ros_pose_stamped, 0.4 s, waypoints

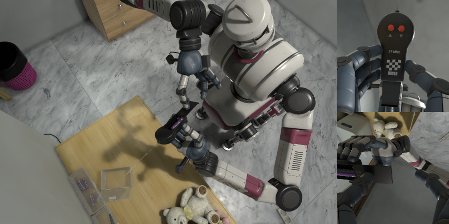R 547 54 373, 31 62 -72, -88 -9 -46, 67, tips 0 -41 145, 23 102 129, 0 44 147, -23 102 129. L 637 91 374, 18 -52 83, -35 76 55, 32, tips 0 26 145, 23 -24 147, 0 -24 147, -23 -24 146. Camera 781 244 973, -23 -31 -92, -81 59 0
right_pose: {position: {x: 0.5466, y: 0.0536, z: 0.3730}, orientation: {x: -0.736, y: 0.563, z: 0.072, w: 0.369}}
right_gripper: {position: 0.0673}
right_thumb: {thumb_x: 0.0000, thumb_y: -0.0410, thumb_z: 0.1452}
right_index: {index_x: 0.0230, index_y: 0.1025, index_z: 0.1291}
right_middle: {middle_x: 0.0000, middle_y: 0.0439, middle_z: 0.1465}
right_ring: {ring_x: -0.0230, ring_y: 0.1025, ring_z: 0.1291}
left_pose: {position: {x: 0.6375, y: 0.0909, z: 0.3736}, orientation: {x: 0.285, y: 0.036, z: 0.197, w: 0.937}}
left_gripper: {position: 0.0325}
left_thumb: {thumb_x: 0.0000, thumb_y: 0.0262, thumb_z: 0.1445}
left_index: {index_x: 0.0230, index_y: -0.0244, index_z: 0.1468}
left_middle: {middle_x: 0.0000, middle_y: -0.0240, middle_z: 0.1467}
left_ring: {ring_x: -0.0230, ring_y: -0.0237, ring_z: 0.1464}

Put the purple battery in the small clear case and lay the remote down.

right_pose: {position: {x: 0.5375, y: 0.0515, z: 0.3690}, orientation: {x: -0.738, y: 0.563, z: 0.076, w: 0.364}}
right_gripper: {position: 0.0695}
right_thumb: {thumb_x: 0.0000, thumb_y: -0.0434, thumb_z: 0.1447}
right_index: {index_x: 0.0230, index_y: 0.1024, index_z: 0.1287}
right_middle: {middle_x: 0.0000, middle_y: 0.0442, middle_z: 0.1465}
right_ring: {ring_x: -0.0230, ring_y: 0.1024, ring_z: 0.1287}
left_pose: {position: {x: 0.6375, y: 0.0903, z: 0.3760}, orientation: {x: 0.284, y: 0.038, z: 0.198, w: 0.937}}
left_gripper: {position: 0.0176}
left_thumb: {thumb_x: 0.0000, thumb_y: -0.0058, thumb_z: 0.1299}
left_index: {index_x: 0.0230, index_y: -0.0059, index_z: 0.1407}
left_middle: {middle_x: 0.0000, middle_y: -0.0057, middle_z: 0.1408}
left_ring: {ring_x: -0.0230, ring_y: -0.0054, ring_z: 0.1408}
